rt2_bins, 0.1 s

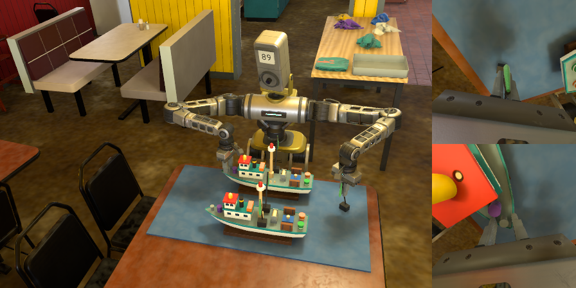R 302 -183 105, 0 0 -100, 95 -31 0, 32. L 387 338 117, 0 0 -100, -62 -78 0, 5. Base. Camera 1723 229 1212, -80 -26 -55, -27 96 -6

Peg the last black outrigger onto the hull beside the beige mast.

0 128 127 129 128 128 128 180 128 128 130 128 128 128 255 128 128 128
